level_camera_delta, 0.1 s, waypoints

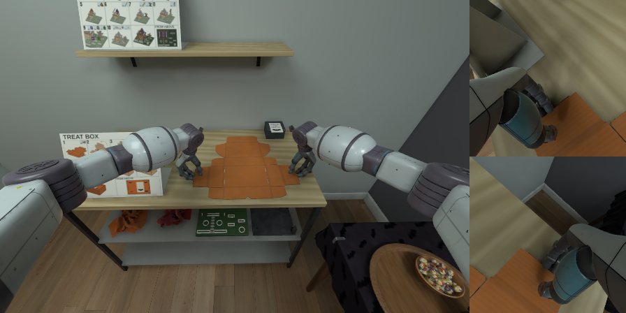R 313 674 675, -39 92 -6, 91 39 16, 27, tips 21 36 154, 30 83 156, 6 83 155. L -199 675 658, 39 92 -3, 92 -39 -9, 26, tips 21 -36 153, 30 -81 155, 6 -84 156. Base. Camera 707, 0 65 76, 100 0 0

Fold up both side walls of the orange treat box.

R510501469499499501484t500500500i500494498m500492497 L518501473499499499485t500501500i499503499m500510496 B500500500
